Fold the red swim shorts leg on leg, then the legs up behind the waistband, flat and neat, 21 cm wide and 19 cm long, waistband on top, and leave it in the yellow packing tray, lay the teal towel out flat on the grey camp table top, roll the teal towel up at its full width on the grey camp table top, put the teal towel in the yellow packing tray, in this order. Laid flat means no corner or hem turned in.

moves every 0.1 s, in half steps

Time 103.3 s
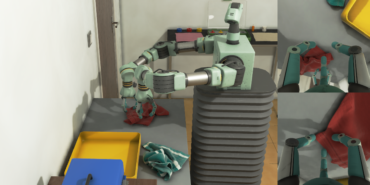C526 R477764731500600500554500416051t500466646i529517646m471517646e531687773 L502741672500600500442500419051t500533646i529483647m471483647e525665608

R502504501
R502504499
R502504499
R504504499
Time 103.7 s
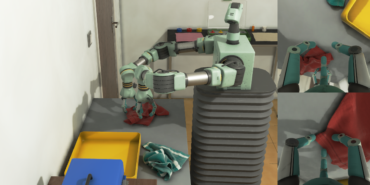C526 R477766731500600500554500416051t500466646i529517646m471517646e531688773 L502741672500600500442500419051t500533646i529483647m471483647e525665608

R502504501t500502500i497498500m503498500
R502504501t500506499i493496499m507495498
Rt500508498i490494497m510494497
Ri493496498
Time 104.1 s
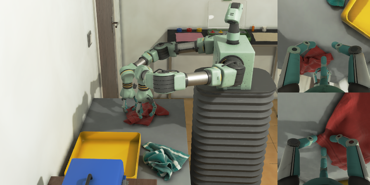C526 R477767731500600500554500416036t500472645i522513644m478512644e531689773 L502741672500600500442500419051t500533646i529483647m471483647e525665608

Rt500503500i497498500m503498500
R504498501i501500501m500500501
R504498501m498501501
Rt500500501i501501501m499501501
Ri502501501m499501501
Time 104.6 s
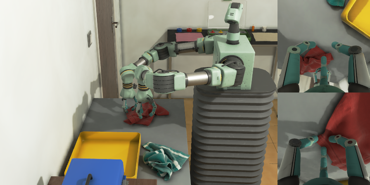C526 R477767731500600500554500416034t500474646i522513645m479512645e531689773 L502741672500600500442500419051t500533646i529483647m471483647e525665608

Rm499501501
hold
Rt500502500i498499500m502499500
R502500501t500511496i487492495m513492495
R502502501t500522490i475485486m525486485
Rt500527485i469482478m531482477
R504502499t500521489i476486483m524486483
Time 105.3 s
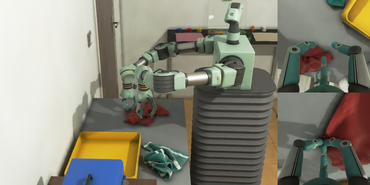C526 R477767731500600500554500416000t500491639i506501638m495502637e531689773 L502742672500600500442500419051t500533646i529483647m471483647e525665608

Rt500513493i482491488m518491488
R504502499t500513493
R502502501t500516491i480490486m520490486
R502496501t500498506i506506508m493506509
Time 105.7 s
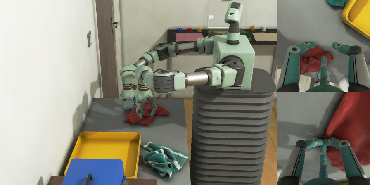C526 R477768731500600500554500416000t500491641i506501639m495501638e531690772 L502741672500600500442500419051t500533646i529483647m471483647e525665608

Rt500502505m493506508
Rt500502504i504504506m495504506
Rt500505502i500500503m500500503
R504504501t500504501i498499501
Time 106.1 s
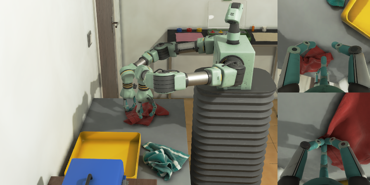C526 R477767731500600500554500416001t500494646i509506646m492506646e531689773 L502741672500600500442500419051t500533646i529483647m471483647e525665608

R504504501t500491501i504502501m495502501
R504502501t500477500i514507500m485507500
R504498501t500469499i524513499m475513499
R502488501t500463497i531518498m468518498
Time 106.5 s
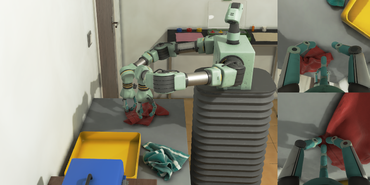C526 R477767731500600500554500416025t500478646i518510646m483510645e531689773 L502742672500600500442500419051t500533646i529483647m471483647e525665608

R502480501t500472496i528516497m471516498
R504474501t500493500i521512498m483510499
R504474501t500505503i504502501m500500502
R504478501i493496502m508496502
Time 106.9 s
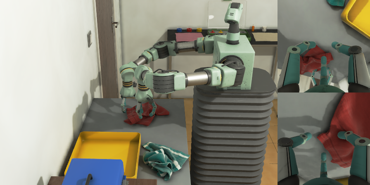C526 R477764731500600500554500416079t500457645i544525644m458524645e531687774 L502742672500600500442500419051t500533646i529483647m471483647e525665608

R502484499i489494503m510495502
hold
Rt500501500
R502496501
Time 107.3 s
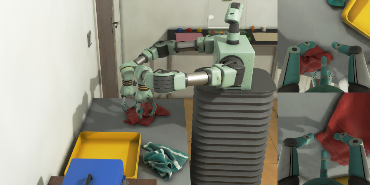C526 R477762731500600500554500416061t500462647i534519647m467519647e531686774 L502741672500600500442500419051t500533646i529483647m471483647e525665608

hold
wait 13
R506504498
R507510496
R509516494
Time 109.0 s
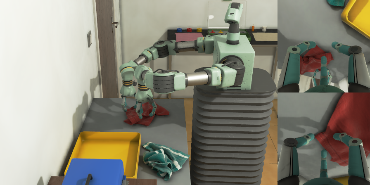C526 R477763730500600500554500416060t500462647i533519647m467519647e531686774 L502741672500600500442500419051t500533646i529483647m471483647e525665608

R507516496
R506512498
hold
hold
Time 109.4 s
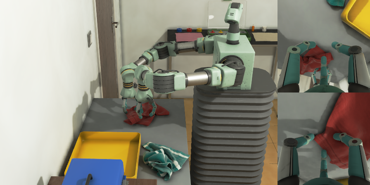C526 R478765730500600500554500416060t500462647i533519647m467519647e531688773 L502742672500600500442500419051t500533646i529483647m471483647e525665608

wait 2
Ri499500500
hold
R502500499
R502502499
R502504501i500500499
R504504501
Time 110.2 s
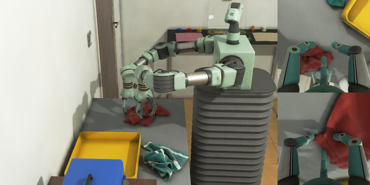C526 R478766730500600500554500416059t500462647i532519647m467519647e531688773 L502741672500600500442500419051t500533646i529483647m471483647e525665608

R504504501
R502504501i501500500
R502504501i501500501
R502506501
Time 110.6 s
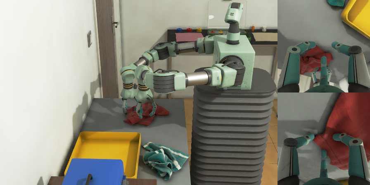C526 R478767730500600500554500416059t500462647i532518646m468519647e531689773 L502741672500600500442500419051t500533646i529483647m471483647e525665608

R502506501
R502498501i502500501
hold
Ri502501502
hold
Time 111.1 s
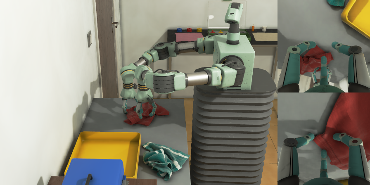C526 R478767730500600500554500416059t500462647i532518646m468519647e531689772 L502742672500600500442500419051t500533646i529483647m471483647e525665608

hold
hold
hold
R502502501500500500500
R502504501499500496500
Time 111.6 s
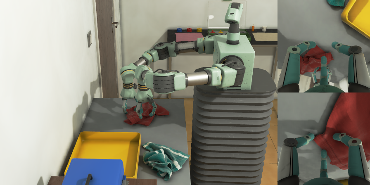C526 R478766730501600500554500416059t500462647i532519647m468519647e531688772 L502741672500600500442500419051t500533646i529483647m471483647e525665608

R502504501500500492500
R502506501501500489500
R502506499502500491500i503501501
R502504501
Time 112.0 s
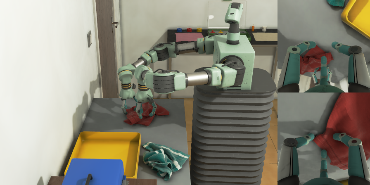C526 R478767730506600500554497416059t500462647i533519647m468519646e530689769 L502741672500600500442500419051t500533646i529483647m471483647e525665608

hold
hold
Ri502501500m499499501
Rm498499501
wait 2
Rt500505500i496498500m503497501
Ri495498500
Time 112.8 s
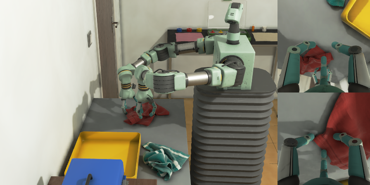C526 R478767729506600500554497416058t500463647i533519647m468519646e530689768 L502741672500600500442500419051t500533646i529483647m471483647e525665608

Rt500505500i495498500
Rt500505500i495497500m504497500
Rt500505500i495497500m504497500
Rt500505500i495497500m504497500
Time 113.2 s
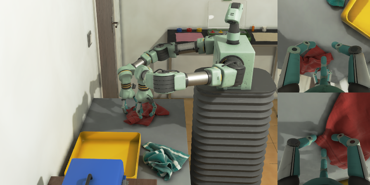C526 R478767729506600500554497416047t500470647i528516647m472516646e530689768 L502741672500600500442500419051t500533646i529483647m471483647e525665608

Rt500505500i495497500
Rt500505500i495497500m503498501
Rt500505500i495497500m503498501
Rt500505500i495497500m503498501
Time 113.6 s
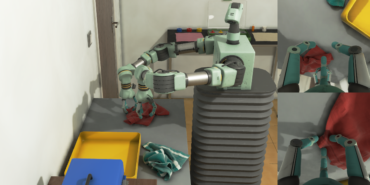C526 R478767730506600500554497416037t500475647i523513647m476515646e530689768 L502741672500600500442500419051t500533646i529483647m471483647e525665608

Rt500506500i495497500m504497501
Rt500506500i495497500
Rt500506499i494497499m504497500
Rt500506499i494497499m504497500
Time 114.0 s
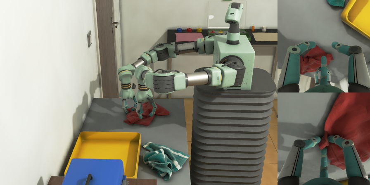C526 R478767729506600500554497416027t500481647i518510647m479513647e530689768 L502741672500600500442500419051t500533646i529483647m471483647e525665608

Rt500505500i494497499m504497500
Rt500504500
Rt500504500i495498500m503498501
R504504501t500505500i495498500m503498501
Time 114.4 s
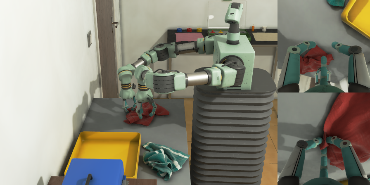C526 R478767730506600500554497416015t500487647i514507647m484510646e530689768 L502741672500600500442500419051t500533646i529483647m471483647e525665608

Rt500505500i495498500m503498501
Rt500505500i494497499m504497500
R505504503t500505500i493497499m504497500
Rt500506500i498499499m500499500
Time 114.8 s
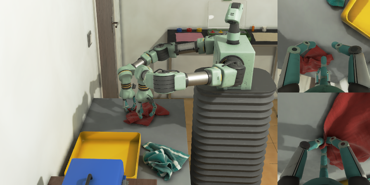C526 R478767729507600500554497416009t500491648i511506648m486508647e530689768 L502741672500600500442500419051t500533646i529483647m471483647e525665608

Rt500507499
Rt500507497i491495496m506496497
R504504501t500517489i477487485m520488488
Rt500526481i466480473m532481476
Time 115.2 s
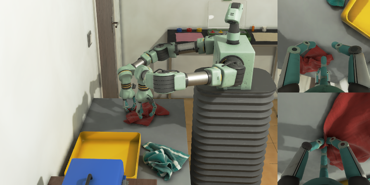C526 R478767730507600501554497416005t500494647i510507647m488508646e530689768 L502741672500600500442500419051t500533646i529483647m471483647e525665608

R504502501t500529477i463478466m535479470
Rt500529478
R504504501i464478467m533480471
hold
hold
hold
R502502501
hold
R502504501
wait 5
R504502501
hold
hold
R502504501
hold
hold
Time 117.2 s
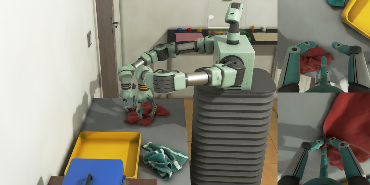C526 R478767730507600501554497416004t500495647i509507647m489508646e530689768 L502741672500600500442500419051t500533646i529483647m471483647e525665608

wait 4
R506494500 L497498503t500505500i503498500m496498500
R509484502499502502500 L491496506
R513468503499502504500 L483496513t500504500i503498500m497498500
R518452504500504506500 L478494516
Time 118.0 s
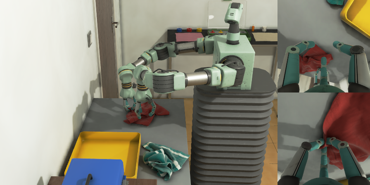C526 R479765730506600500553497415004t500495647i509506647m489508646e530688770 L500741673500600500442500419058t500538646i532482647m468482647e525665609

R524442506500504506500 L472494520
R529438509500506506500 L471496522
R532442512500506506500 L469496523
R532446512500506506500 L471498522
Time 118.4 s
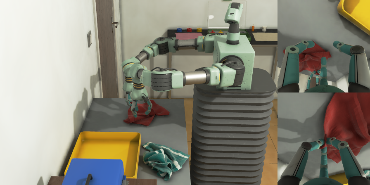C526 R483755731502600500551499414004t500495647i509506647m489508646e532681779 L494741677500600500442500419059t500538646i532481647m468481647e523665614

R535452515499506504500 L471500522
R538454517499506502500 L473502522
R543456521500506500500 L475504521
R546458523499506498500 L477506523
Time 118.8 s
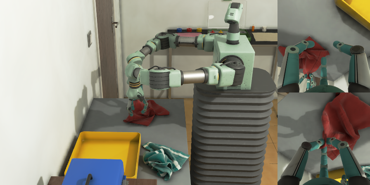C526 R489747734499600500548500412004t500495647i509506647m489508646e534676787 L489742681500600500442500419059t500538646i532481647m468481647e521666620

R551462528499506498500 L479510522501498502500
R554466531499506498500 L479512522
R552470531500506500500 L481512520
R550474530500506500500 L484512519
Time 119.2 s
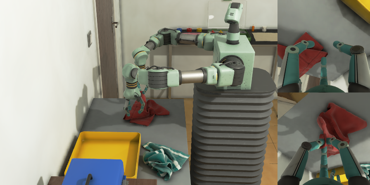C526 R497741739500600500544500410004t500495647i509506647m489508646e538673796 L485744684500600500443500418059t500538646i532481647m468481647e520668625

R542482526 L490512515
R532486520 L492508510
R519492509500502500500
hold
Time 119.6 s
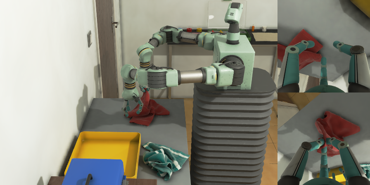C526 R503739743500600500543500410004t500495647i509506647m489508646e542671801 L483746687500600500443500418059t500538646i532481647m468481647e519670628

hold
R502498499
hold
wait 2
R501486498
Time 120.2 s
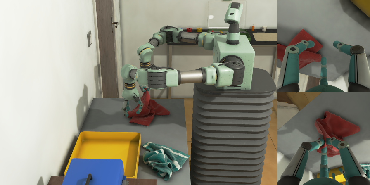C526 R503739743500600500542500409004t500495647i509506647m489508646e542671801 L483746687500600500443500418059t500538646i532481647m468481647e519670628

R499474496
R497454490
R497442488
R494428485
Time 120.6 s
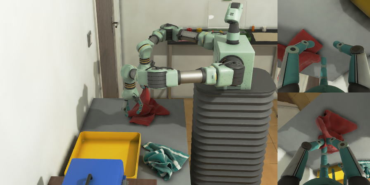C526 R502732741499600500542500409004t500495647i509506647m489508646e541668801 L483746687500600500443500418059t500538646i532481647m468481647e519670628

R494420485
R493416483
R494416485501500498500
R493416483
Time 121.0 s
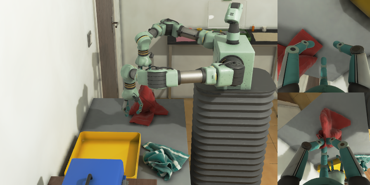C526 R501720739500600500542500409004t500495647i509506647m489508646e541659798 L483746687500600500443500418059t500538646i532481647m468481647e519670628

R493414483
R494414485
R494414485
R494414485
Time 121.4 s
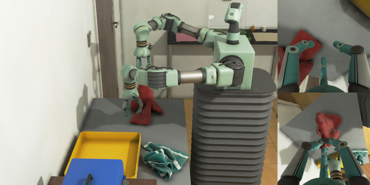C526 R499703736501600500542500409004t500495647i509506647m489508646e541649794 L483746687500600500443500418059t500538646i532481647m468481647e519670628

R493416483
R494420485
R494428487
R495442489
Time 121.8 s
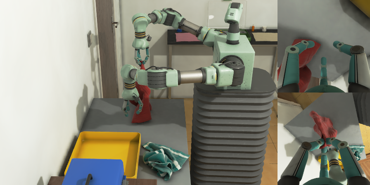C526 R498690734501600500542500409004t500495647i509506647m489508646e541640789 L483746687500600500443500418059t500538646i532481647m468481647e519670628

R498456492
R501474496
hold
hold
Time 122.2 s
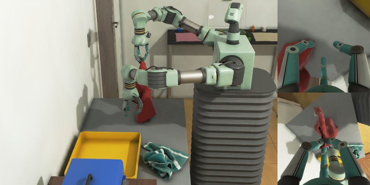C526 R497686733501600500542500409004t500495647i509506647m489508646e542637786 L483746687500600500443500418059t500538646i532481647m468481647e519670628

hold
hold
hold
hold
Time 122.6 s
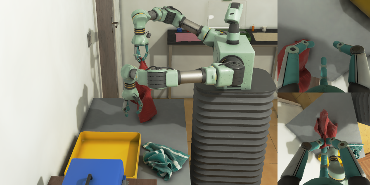C526 R497686733501600500542500409004t500495647i509506647m489508646e542637786 L483746687500600500443500418059t500538646i532481647m468481647e519670628

hold
hold
hold
hold
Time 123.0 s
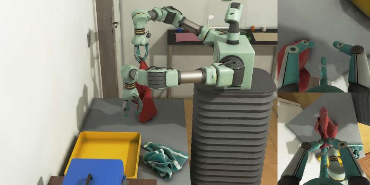C526 R497686733501600500542500409004t500495647i509506647m489508646e542637787 L483746687500600500443500418059t500538646i532481647m468481647e519670628

hold
hold
hold
hold
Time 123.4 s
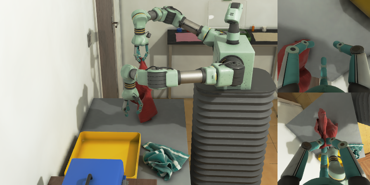C526 R497686733501600500542500409004t500495647i509506647m489508646e542637787 L483746687500600500443500418059t500538646i532481647m468481647e519670628

hold
hold
hold
hold
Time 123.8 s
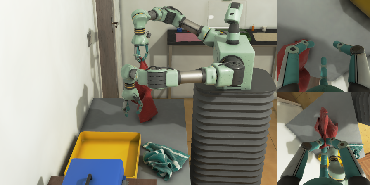C526 R497686733501600500542500409004t500495647i509506647m489508646e542637787 L483746687500600500443500418059t500538646i532481647m468481647e519670628

hold
hold
hold
hold
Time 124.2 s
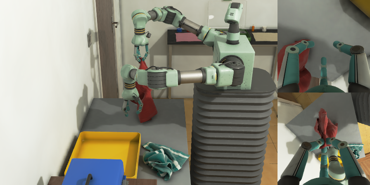C526 R497686733501600500542500409004t500495647i509506647m489508646e542637787 L483746687500600500443500418059t500538646i532481647m468481647e519670628

hold
hold
hold
hold
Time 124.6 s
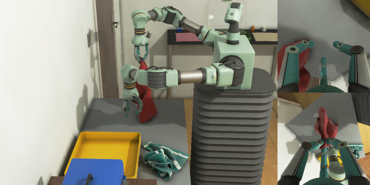C526 R497686733501600500542500409004t500495647i509506647m489508646e542637787 L483746687500600500443500418059t500538646i532481647m468481647e519670628

hold
hold
hold
hold
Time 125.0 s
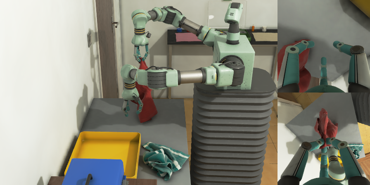C526 R497686733501600500542500409004t500495647i509506647m489508646e542637787 L483746687500600500443500418059t500538646i532481647m468481647e519670628

hold
hold
hold
hold
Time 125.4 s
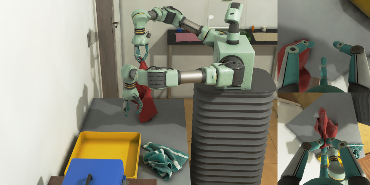C526 R497686733501600500542500409004t500495647i509506647m489508646e542637787 L483746687500600500443500418059t500538646i532481647m468481647e519670628

hold
R504486501500496500500 L503494497502500499500
R505472503500492500500 L504490493504500499500
R506450507498484501500 L505482486510500499500
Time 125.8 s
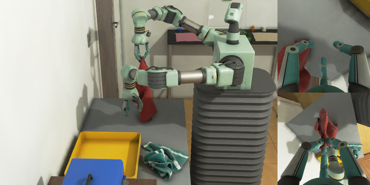C526 R497683733501600500545500411004t500495647i509506647m489508646e542636786 L483745686500600502443502418059t500538646i532481647m468481647e519670627

R508434508498478501500 L505476482514500498500
R511420509500472500500 L506470478518500499500
R511412509501468502500 L506470478520500499500
R511412509500466500500 L506470478522500498500
